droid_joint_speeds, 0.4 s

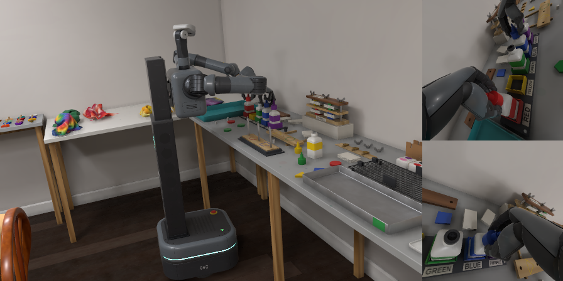R joints 79 31 -76 111 49 -102 113, 529 58 131, -1 2 -100, 94 -35 -1, 28, tips 16 24 123, 26 69 125, 6 68 124, -13 41 58. L joints 92 112 -103 131 101 -35 -5, 493 316 132, 0 0 -100, -80 60 0, 33, tips 17 -21 124, 26 -70 125, 6 -71 125, -13 -40 66. Torso joints 586. Base. Camera -246 -2224 669, 17 94 -29, 97 -21 -10

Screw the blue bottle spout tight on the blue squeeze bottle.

[0.30, -0.16, -0.16, -0.26, 0.47, -0.20, 0.68, 0.87, 0.000, 0.000, 0.000, 0.000, 0.000, 0.000, 0.000, 0.000, 0.000, 0.000, 0.002, -0.002, 0.01, 0.00, 0.01, 0.00, 0.00, -0.01, 0.01, 0.85, 0.001, -0.016, -0.003, 0.001, 0.011, -0.003, 0.000, 0.008, -0.003, 0.000, 0.000, 0.000, -0.004, 0.000, 0.000, 0.000]
